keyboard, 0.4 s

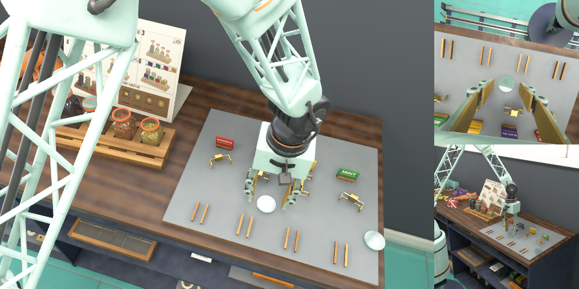R 167 768 434, 0 100 0, -97 0 24, 76. Base. Camera 1656, 3 78 62, 100 -4 0

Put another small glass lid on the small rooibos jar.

> f18 w1
